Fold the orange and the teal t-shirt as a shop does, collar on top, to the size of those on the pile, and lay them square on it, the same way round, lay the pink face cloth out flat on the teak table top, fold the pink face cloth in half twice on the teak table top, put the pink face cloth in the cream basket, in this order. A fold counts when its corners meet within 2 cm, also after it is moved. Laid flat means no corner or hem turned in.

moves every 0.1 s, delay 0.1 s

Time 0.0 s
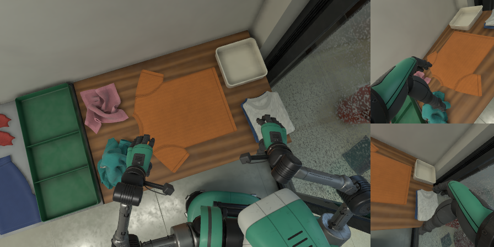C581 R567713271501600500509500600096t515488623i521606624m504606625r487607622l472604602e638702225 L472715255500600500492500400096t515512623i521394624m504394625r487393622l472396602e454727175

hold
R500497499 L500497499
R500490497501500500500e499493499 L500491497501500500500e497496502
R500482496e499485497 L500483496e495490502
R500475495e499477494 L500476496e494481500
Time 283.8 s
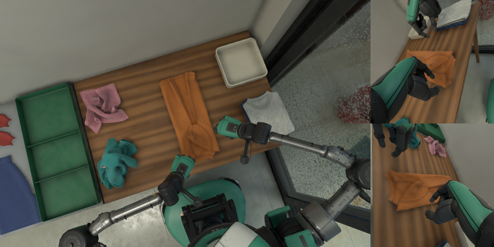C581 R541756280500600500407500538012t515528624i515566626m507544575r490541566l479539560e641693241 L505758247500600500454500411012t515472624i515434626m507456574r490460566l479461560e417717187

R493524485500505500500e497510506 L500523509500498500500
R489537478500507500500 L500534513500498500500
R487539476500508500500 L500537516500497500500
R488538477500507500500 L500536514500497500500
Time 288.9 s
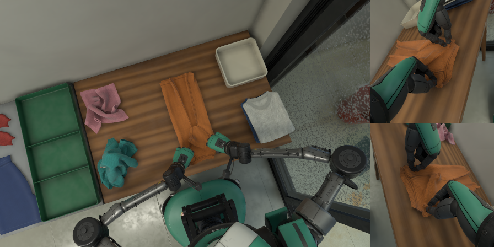C581 R535786269500600500413500550000t515537625i517551625m507544564r491541557l479541552e633704250 L505786258500600500459500409000t515453623i518445625m507456565r490460558l479460553e422729190

Rr499501499 Lr499499499l500499499
Rr500501499 Lm500499499
Lr500498499l500499499
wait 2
R500493502e501495499 L499494501
R499484503e502491498 L498485503
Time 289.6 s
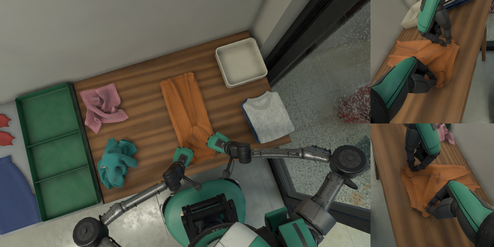C581 R535786269500600500413500550000t515537625i517551625m507545563r490543556l478542551e633704250 L505786258500600500459500409000t515453623i518445625m507455563r490457556l478458551e422729190

R499476505e502487497 L498475505
R498473505e503486497 L498471505
R498474505e502487497 L498471505
R498478504 L499477504
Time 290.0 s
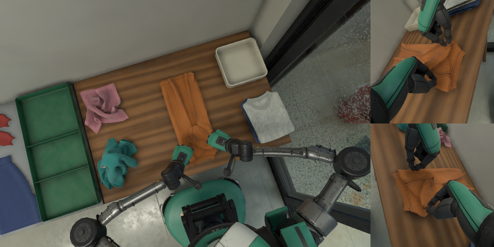C581 R534777271500600500413500550000t515537625i517551625m507545563r490543556l478542551e634699249 L504777259500600500459500409000t514453623i518445625m507455563r490457556l478458551e421725191

R499486503 L499486502
hold
hold
Lt501494498i499509497m500499498r499499498l500499499
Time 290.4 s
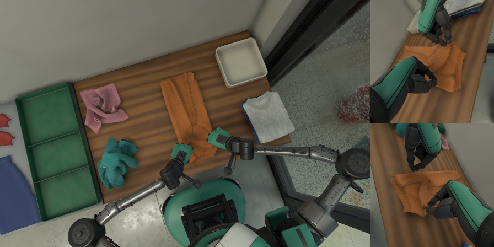C581 R534772272500600500413500550000t515537625i517551625m507545563r490543556l478542551e635697248 L504772260500600500459500409000t514453623i518445625m507455563r490457556l478458551e421723192

Lt501500499i499503499m500500499r499499499
Lt501500499i499502499m500501502r500501502l501501502
Lm500502505r500501504l501502503
R501505499501501501500 L501503499501498500500t501500499i500501499m500500502r500501502l500501501
R502516496501502502500 L501510496504495498500t501508501i500495501m500500502r500500502l500500501
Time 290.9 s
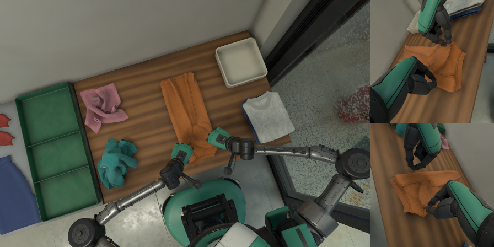C581 R534772272500600500413500550000t515537625i517551625m507545563r490543556l478542551e635697248 L504772260500600500459500409000t514456623i517444625m507456564r490458557l478459552e421723192

R503526493502502503500 L502516492507492497500t501518501i499487501m500501507r500503504l501502506
R503530492502502503500 L502518491508491497500t500520501i498485501m500501505r500502507l501501504
R502525493502502503500 L502515492507493498500t500514500m500500503
R501514496 L501508496504496499500m500500502l500500502
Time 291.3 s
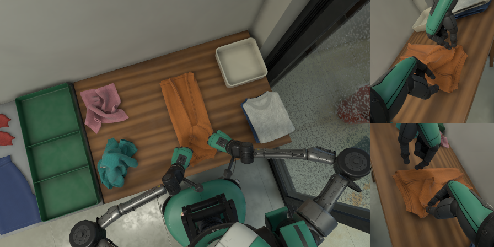C581 R534781270497600502415497552000t515537625i517551625m507545563r490543556l478542551e636702248 L504777258503600508467508406011t515471624i516433626m507457570r490460562l479461556e420727188

Lr500500502l500501503
hold
L500500500m499500502
hold
Rt501515494i502489495m500500502r500500502l500499501 Lm500500502
Rt501500498i500505500m500499507r500499503l501498505
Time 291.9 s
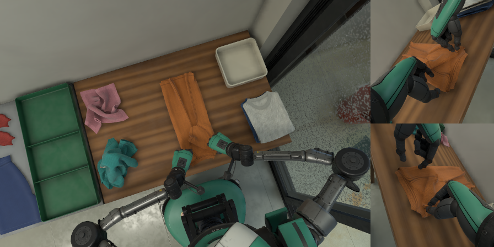C581 R535784269496600503415495553000t515537625i517551625m507545563r490543556l478542551e636705248 L505779257503599512471512405020t515477624i515428626m506457573r490460566l478461559e420729187

Rt500488499i499517500m500499507r500498508 Lt500499500
Rt500485500i499519500m500500506r500499505l501498507
Rt500486500m500501504l500499504
Rt500494500i499506500m500500502r500500502
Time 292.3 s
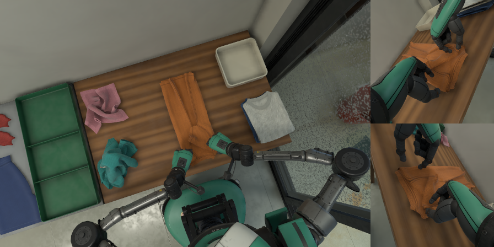C581 R535784269496600503415495553011t515529624i516565626m507544570r490541562l479539556e636705248 L505779257503599511471512405019t515477624i515428626m507457574r490460566l478461559e420730187

Rt500499500m500500502r500500502l500500501
Rr500500502
Rr500500502
Ri500499500m499499501
Rr500499501
hold
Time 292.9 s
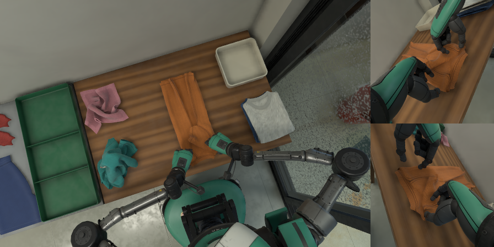C581 R535784269496600503415495553019t515523624i515570626m506543574r490541566l478539559e636705248 L505779257503599511471512405019t515477624i515428626m507457574r490460566l478461559e420729187

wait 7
R501494499501503501500
R501488499502505503500
R501484498503506504500
R501485499503506504500
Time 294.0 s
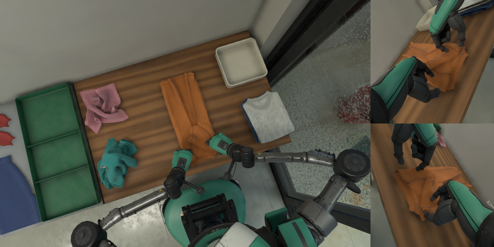C581 R535781269493600505418492556019t515523624i515570626m506543574r490540566l479539559e637705247 L505779257503599511471512405019t515477624i515428626m507457574r490460566l478461559e420730187

R501490499502504503500
hold
R500500500
hold
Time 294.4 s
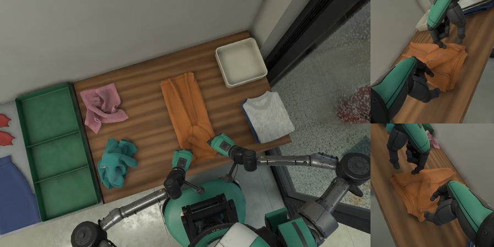C581 R535778269490599507421488560019t515523624i515570626m506543574r490540566l479539559e640706244 L505779257503599511471512405019t515477624i515428626m507457574r490460566l478461559e420729187

hold
R500508499498500497500e495497506 L505507500497500501500
R500517499497500496500e489498510 L510514500495500501500
R500523500497500496500 L509520501496500501500
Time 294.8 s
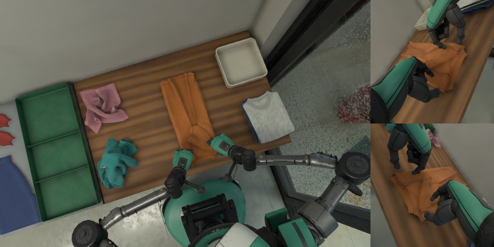C581 R535780268493600506421491560019t515523624i515570626m506543574r490540566l479539559e639705245 L506781257503600509471510405019t515477624i515428626m507457574r490460566l478461559e421730188

R500522500 L503520500
R501514500 L500514499
L500505499500500500500i500501499
L500505500t500501501
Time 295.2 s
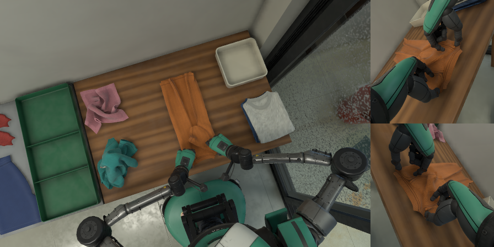C581 R535786268495600504420493560018t515524624i515570626m506543574r490540566l479539559e636707248 L507787257502600507471507405018t515476624i515428626m507457574r490460566l478461559e423733190

Li501502499
Lt501502501i500502499
R500504501500500500500t500504501i500494500 L499505501t501497501i500505500
R499504502t500504500 L499505502
R498505503t500505500i500494500 L500505504t501496500
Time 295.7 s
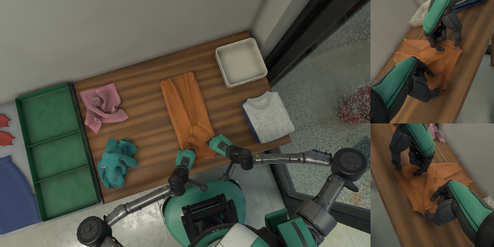C581 R535786268495600504420493560017t515524624i515570626m506543574r490540566l479539559e636707248 L507787257502600506471507405017t514475624i515430625m507457574r490460566l478461559e424733190

R498505503t501506500i501493500 L500505505t501494500i500505500
R498505503i501493500 L500505505t501498500i500505500
R498505503t501505500i501493500 L500505505i501505500
R498505503t501506499i501492499 L500505504i501506500
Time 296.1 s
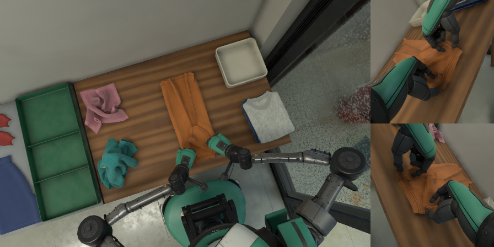C581 R534786269494600505420493560009t514529625i515564626m506543574r490540566l479539559e635707249 L508786258502600506471506405012t514473625i515436626m507457574r490460566l478461559e424733191

R498505502i501492499 L500505504i501506500
R498505502t500505500i501492500 L501506505i500506500
R498505502i500499499 L501506505i501506500
R498505502t500504500 L500506504i501506500
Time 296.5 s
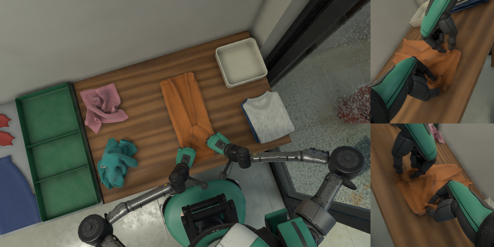C581 R533786270494600505420492560001t515534624i516557626m506543574r490540566l479539559e634707250 L508786260502600506471507405011t514476625i516442626m507457574r490460566l478461559e425733192

Rt500506499 L500506504i501506499
R499505502t500507499 L500506504i501507498
Ri500502501 Lt500495499i500503499
Rt500504499i500499500 Lt501488497i501508497m500500499r500499499l501500499
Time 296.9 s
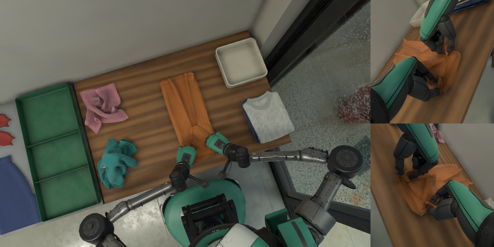C581 R532786271494600505420493560000t515537625i516556625m506543574r490540566l479539559e633707250 L509786261502600506471506405008t514476625i517449625m507457574r490460566l478461559e425733193

R500504501t501511496i502491497m501500498r500501498l500501499 Lt502481495i502514494m500500497r500500497l501500497
Rt502519493i503484494m501500497r500500497l501500497 Lt502478494i503518492
Rt502521492i503482493m500500497r500500497l501501497 Lt502482495m500500497r500500497l501500497
Rm500500497r500500497 Lm500500497r500500497l501499498
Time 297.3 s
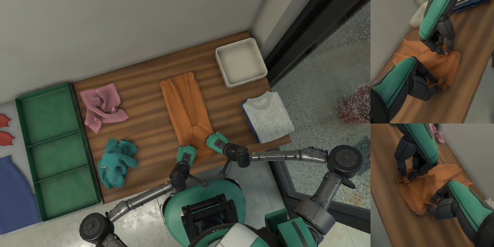C581 R532786271494600505420493560000t516538624i517556625m506544572r490540564l479539558e633707251 L509787261502600506471507405000t515469623i517453624m507457572r490460564l479461557e425734193

Rm500500497r500500497l501500498 Lt502482494i503517492m500500497r500500497l501499498
Ri503482492m500500497r500500497l500500498 Lt502481494m500500497r500500497l500500498
Rm500500497r500500497l500500498 Lm500500497r500500497l500500498
Rm500500497r500500497l500500498 Lt502479493i504519490m500500497l500500498
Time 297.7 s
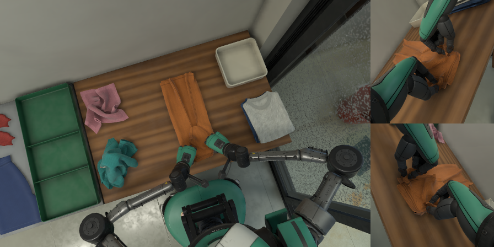C581 R532786271494600505420493560000t515538625i516555625m506544569r490540561l479540555e633707251 L509787261502600507471507405000t515468624i517453624m507457568r490460560l479460554e425734193

Rm500500497l500501498 Lt502478493m500500497r500499498l500499498
R501503500m500500497r500501498l500501498 L499503501
R501497501m500500497 L499497501m500499498r500499499l500499499e498495501
R501489502m500501498l500501499 L498489501r499499499l500499499
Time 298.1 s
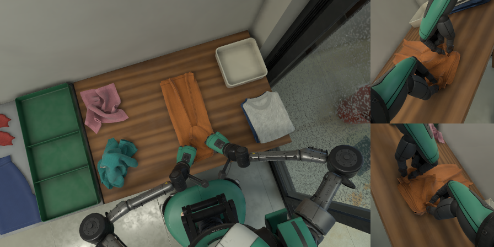C581 R532786271494600505420493560000t515538625i516555625m507544565r490540558l479541552e633707251 L509787261502600506471507405000t515468624i517453624m507457564r490460558l479460552e425734193

R501478503499499499500r499501499l500501499 L497478502499501500500m500499499
R501469504499499499500m500501499 L496469503499502501500m500499499r500499499
R501465505498498498500r499501499e503478496 L494466505497503501500r500499499
R500466507497497497500r500502499 L493466506496503501500
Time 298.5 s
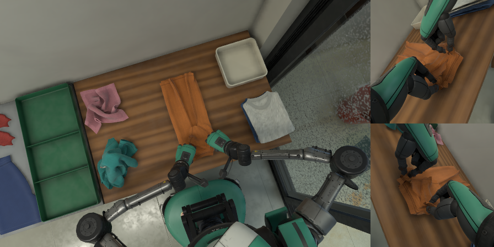C581 R532779272495600504420494559000t515539624i516555625m507545563r490542557l478542551e634703249 L507779262502600505470506405000t515467624i517452624m507455563r490459557l478459551e424729194

R500470509497496496500 L493469508496503501500r500498499
R500476508498497497500 L494475507497502501500
R500485504 L497486504
R500494501 L499495501499501501500
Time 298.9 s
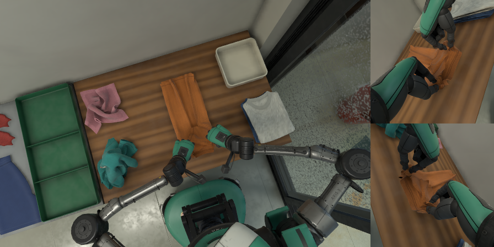C581 R533767275499600500417499556000t515539625i516555625m507545563r490543556l478542551e634696248 L505767264501600500466501406000t515467624i517452624m507455562r490457556l478459551e423723196

R500499499500500499500
L500500500500500500500
hold
hold
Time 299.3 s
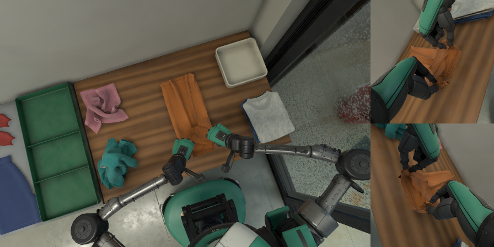C581 R533765275500600500417500556000t515539625i516555625m507545563r490543556l478542551e634695248 L505766265500600500465500406000t515467624i517452624m507455562r490457556l478459551e423722196

hold
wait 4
R500493503 L499492502
R499486506 L498485505501500500500
R498478508501499500500 L497478508501501501500e499488504
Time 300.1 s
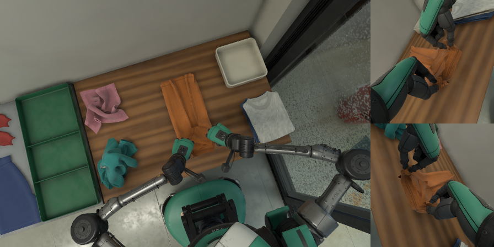C581 R533763276500600500417500556000t515539625i516555625m507545563r490543556l478542551e634695248 L504764265500600500466500406000t515467624i517452624m507455562r490457556l478459551e423722196

R497475508 L497476508501501501500e500486505
R497472509501499501500 L496472509
R497470510e498489498 L496470510501501500500
R497467511501499500500e499488498 L496466512
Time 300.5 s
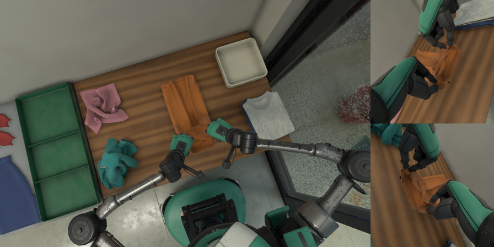C581 R531753279499600502417499555000t515539625i516555625m507545563r490543556l478542551e634692248 L503754269499600501465501406000t515467624i517452624m507455562r490457556l478459551e423717198

R496463512501499500500e496487499 L496464512501501501500
R496461512501499500500e496487499 L496461513502501501500
R496460512501499501500e495487499 L495459513
R496458513502499500500 L495457514502501500500
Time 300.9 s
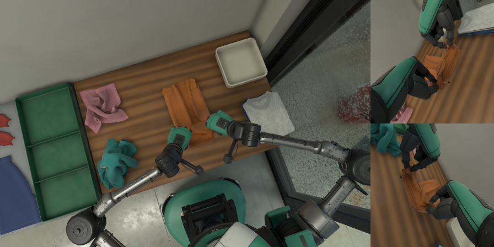C581 R530739284499600503416498554000t515539625i516555625m507545563r490543556l478542551e633687247 L502739274499600503463502407000t515467624i517452624m507455562r490457556l478459551e424711201

R496457514502499500500 L495457514
R496456514502499501500 L495456514502501501500
R496456513503500501500 L495456514503500502500
R496455513504500501500e492485499 L496455514504500502500
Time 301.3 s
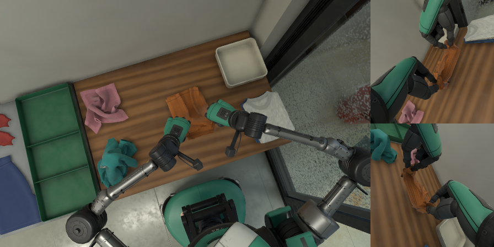C581 R528721289498600506415495553000t515539625i516555625m507545563r490543556l478542551e630682247 L499722279498600505462504408000t515467624i517452625m507455562r490457556l478459551e427704204

R496455512504500501500e492484498 L496455513505500501500
R496457512504500501500e490485499 L496456513505500501500
R496458512504500501500e490488500 L495458512504500501500
R496459512504500501500e489489501 L496459512504500502500
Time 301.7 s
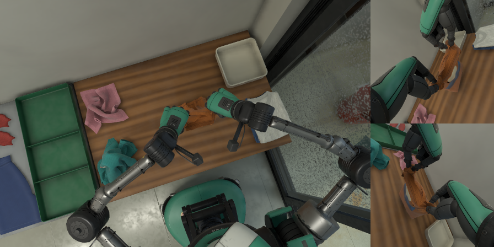C581 R526704294497599511415491553000t515539624i516555625m507545563r490543556l478542551e627676247 L498704285497599511462509408000t515467624i517452625m507455562r490457556l478459551e431697208

R497461511504500501500e489488500 L496461511504500501500
R498464509503500501500e490488499 L497464510504500501500
R497466508503500501500e490489499 L497466509503500501500
R497470508503500501500e490491500 L497468509503500501500
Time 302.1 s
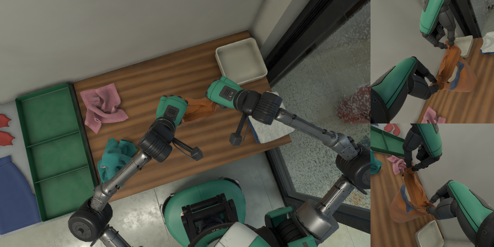C581 R525688299495599516415488552000t515539624i516555625m507545563r490543556l478542551e622671247 L496689289495599516462513408000t515467624i517452625m507455562r490457556l478459551e435689210

R498473508503500501500e490492500 L497472508503500501500
R499477506502500501500e491493500 L498476507503500501500
R499480505502500501500e492494500 L498480505
R499487503 L499487503
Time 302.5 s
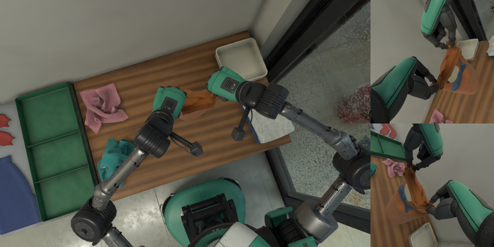C581 R524678302494598519416485551000t515539624i516555625m507545563r490543556l478542551e618668247 L495678293494598519462515409000t515467624i517452625m507455562r490457556l478459551e440683212

hold
hold
R500500500
hold
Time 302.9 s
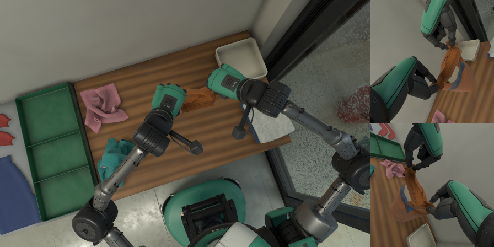C581 R524676302493598520416484551000t515539624i516556625m507545563r490543556l478542551e617667247 L495676293494598519462515409000t515467624i517452625m507455562r490457556l478459551e441682212

hold
hold
hold
hold
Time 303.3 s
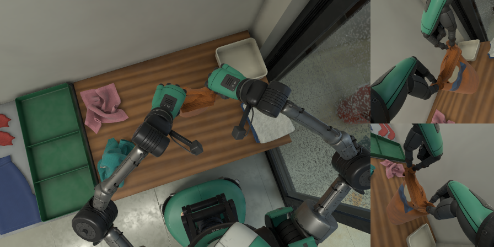C581 R524676302493598520416484551000t515539624i516556625m507545563r490543556l478542551e617667247 L495676293494598519462515409000t515467624i517452625m507455562r490457556l478459551e441682212

hold
hold
hold
hold
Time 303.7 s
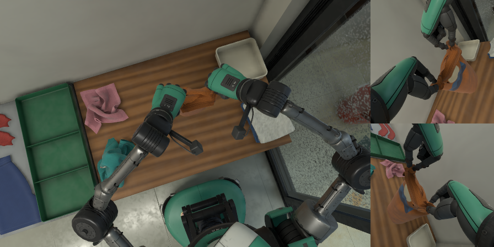C581 R524676302493598520416484551000t515539624i516556625m507545563r490543556l478542551e617667247 L495676293494598519462515409000t515467624i517452625m507455562r490457556l478459551e441682212

hold
hold
hold
hold
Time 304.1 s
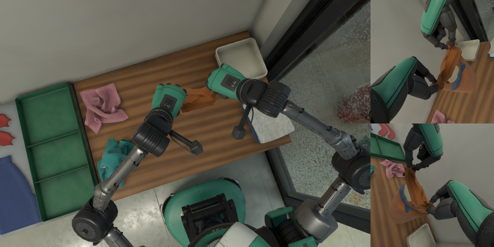C581 R524676302493598520416484551000t515539624i516556625m507545563r490543556l478542551e617667247 L495676293494598519462515409000t515467624i517452625m507455562r490457556l478459551e441682212

hold
hold
hold
hold
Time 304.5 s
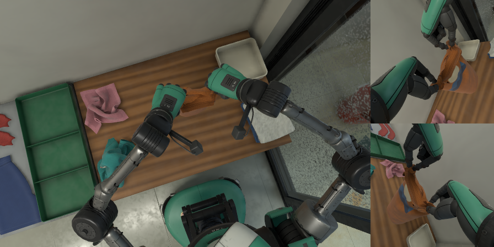C581 R524676302493598520416484551000t515539624i516556625m507545563r490543556l478542551e617667247 L495676293494598519462515409000t515467624i517452625m507455562r490457556l478459551e441682212

hold
B501500494
B504500482
B508500464
B512500449
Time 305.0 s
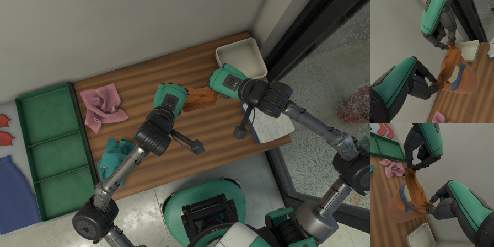C581 R526676303494598520417484553000t515539624i516556625m507545563r490543556l478542551e618667246 L497676294494598519460516410000t515467624i517452625m507455562r490457556l478459551e442682215

B515499436
B517499429
B518499425
B517500428
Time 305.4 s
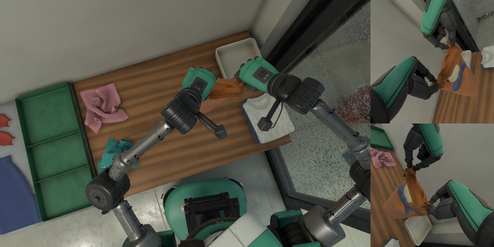C581 R549676309497598521427484566000t515539624i516555625m507545563r490543556l478542551e630667238 L519676305498598520446516418000t515467624i517452625m507455562r490457556l478459551e451682236

B515500434
B513500445
L499499498501500500500 B510499460
B505499477
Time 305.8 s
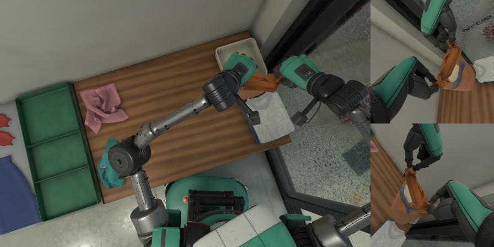C581 R575676311501598521440484578000t515539624i516555625m507545563r490543556l478542551e641667226 L544676313501598520431515429000t515467624i517452625m507455562r490457556l478459551e465682257

hold
hold
hold
hold
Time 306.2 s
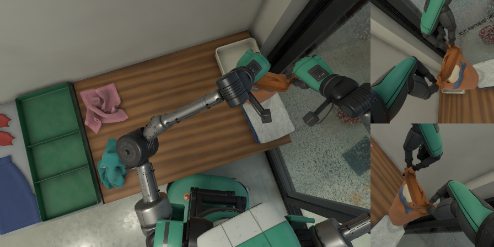C581 R581676311502598521443484581000t515539624i516555625m507545563r490543556l478542551e643667223 L551676314502598521428516432000t515467624i517452625m507455562r490457556l478459551e468682261

hold
hold
hold
hold
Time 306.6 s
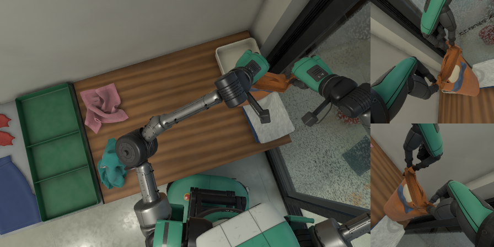C581 R581676311502598521443484581000t515539624i516555625m507545563r490543556l478542551e643667223 L550676314502598521428516432000t515467624i517452625m507455562r490457556l478459551e468682261

hold
hold
hold
hold
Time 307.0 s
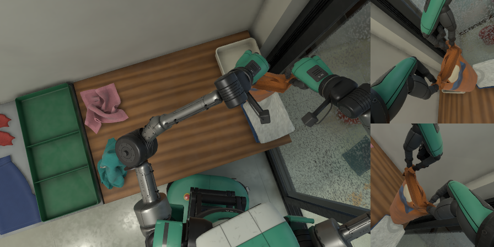C581 R580676311502598521443484581000t515539624i516555625m507545563r490543556l478542551e643667223 L550676314502598521428516432000t515467624i517452625m507455562r490457556l478459551e468682261

hold
R504500504500497500500 L504500501500497500500
R509500509500494500500 L510500503500494500500
R515501515499491500500 L516500505499491500500
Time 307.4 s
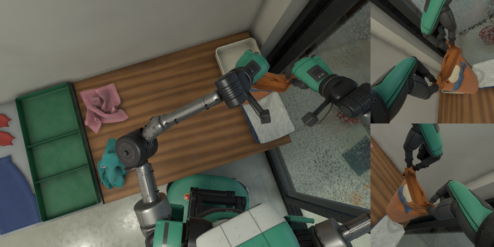C581 R581676311502598521442484580000t515539624i516555625m507545563r490543556l478542551e643667223 L551676314502598521429516431000t515467624i517452625m507455562r490457556l478459551e468682261

R517501518499489500500 L519501506499489500500
R519501520499487500500 L521501507499487500500
R520501521499487499500 L521501508500486500500
R521501522499486499500 L522500507500486499500
